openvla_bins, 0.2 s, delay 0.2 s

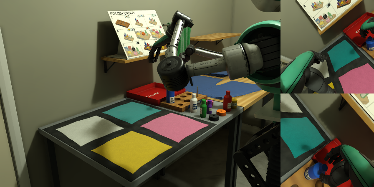R 183 -70 1537, 2 94 33, -92 -12 37, 38, tips 15 20 125, 21 73 126, 4 74 125, -12 74 122, -27 75 109. L 114 -155 1227, 3 95 31, 74 18 -65, 96, tips 15 12 123, 21 -106 124, 4 -106 125, -12 -107 122, -28 -104 102. Base. Camera 1365, -3 -95 -30

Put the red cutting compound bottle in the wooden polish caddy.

153 127 119 127 125 126 101 128 128 128 128 128 128 128 128 128 128 129 128 128 128 128 128 128 128 128 128 128 255 128 128 128 128 128 128 128 128 128 128 128 128 128 128 128 128 128 128
